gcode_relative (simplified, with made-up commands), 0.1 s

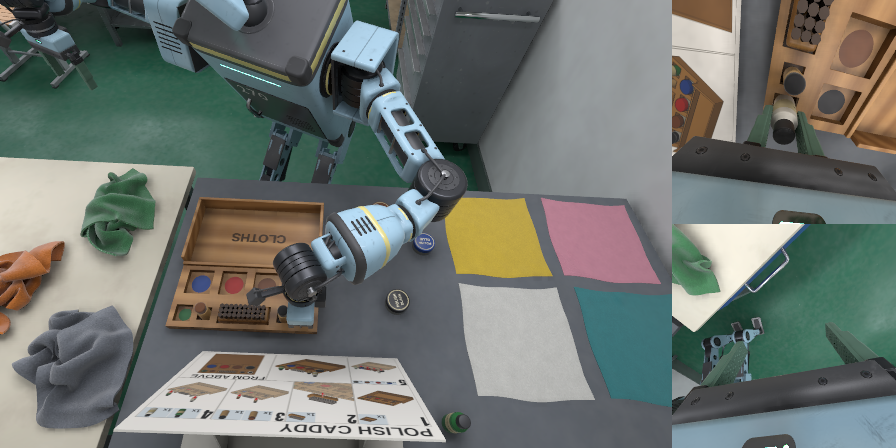R 323 -468 204, 0 0 -100, 0 -100 0, 110. L 559 359 57, 0 0 -100, -91 -42 0, 32. Base. Camera 752 496 770, -50 -21 -84, -45 89 4

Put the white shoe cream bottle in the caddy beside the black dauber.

T2 G91 G1 X0.0 Y0.0 Z0.0 A0.0 B0.0 C0.0 S49.8
